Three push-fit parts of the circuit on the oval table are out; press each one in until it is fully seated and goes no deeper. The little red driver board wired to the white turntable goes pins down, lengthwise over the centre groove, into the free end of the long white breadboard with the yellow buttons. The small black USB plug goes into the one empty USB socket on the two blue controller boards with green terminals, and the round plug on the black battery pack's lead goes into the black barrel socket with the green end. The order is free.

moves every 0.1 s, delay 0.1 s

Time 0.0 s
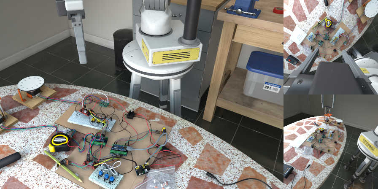C539 R464583392500600500477500597080e505497463

hold
R500502500500498500500
R499505500500495500495
R498509499501490500500
R497513498501485500496
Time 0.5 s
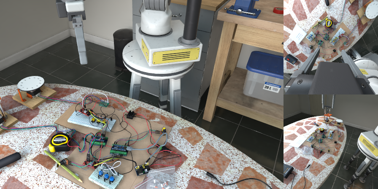C539 R464584392500600500473500596075e505498463

R497516497501482500500
R496517498500480500496
R496517498500479500500
R496517498501480500496
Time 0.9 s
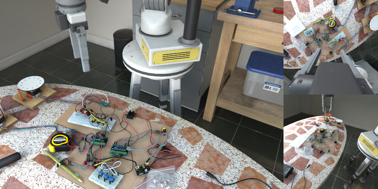C539 R462591391500600501446499584067e502500460

R496517498501480500500
R496518498501480500496
R497517498501480500500
R496517498500480500496
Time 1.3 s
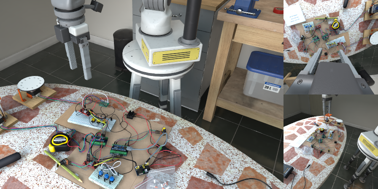C539 R460598390499600503425498566059e499502457

R496517498500479499500
R496517498501479499496
R497517497501480500500
R496518498501480500496
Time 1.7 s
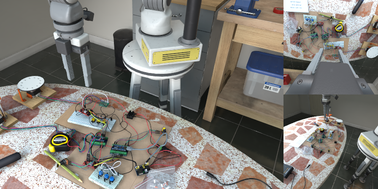C539 R459604389500600503410498544051e496504455

R496517498500480499500
R496518498501480499496
R496517498501480500500
R496517498501480500496
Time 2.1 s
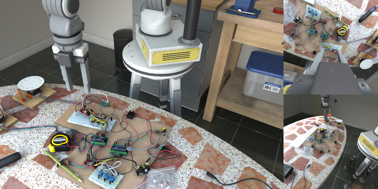C539 R458612388499600504401499517043e492507453

R497517497500480499500
R496517498500480499496
R497518498501480499500
R496517498501480499497
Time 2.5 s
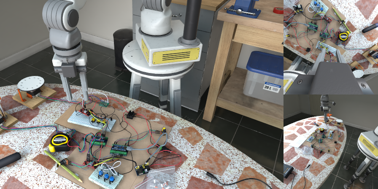C539 R456619387499600505401500485035e488511450

R497518497501480499500
R496518498500480500496
R497519498500479500500
R497520499501479500497
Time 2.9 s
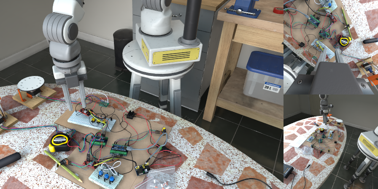C539 R455626386498600506408501461028e484514448

R498520498501480500500e496510492
R498521499501480501497
R499522499500480501500
R500523499500480501500
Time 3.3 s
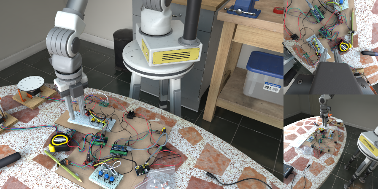C539 R454636386496600506425501434022e481520444

R500523499500480502500
R500522499500481502496
R500520500501484501500
R500515500501487501500
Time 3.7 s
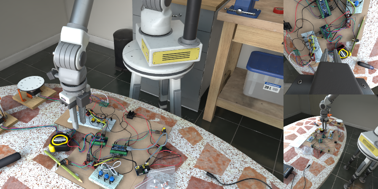C539 R454644385493600505443500418018e480523442

R500509499500492501500
hold
R500501500
R500500500500500500500
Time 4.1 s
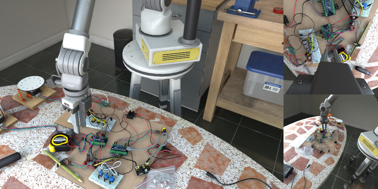C539 R454647385491600505451500413018e479525441

hold
R500502500
R500509500
R500516500
R500518500
R500516500
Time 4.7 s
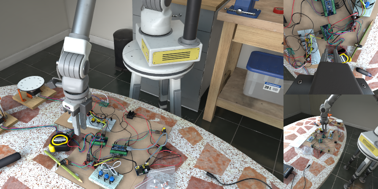C539 R454651385491600505451500413018e478528439

R501515499
R503513497
R506510496
R508508496
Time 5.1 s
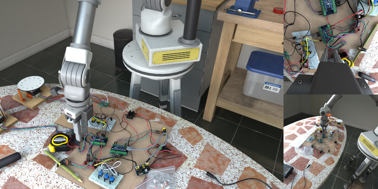C539 R455657384491600505451500413018e478531437

R506504497
hold
hold
R500500500500500500492
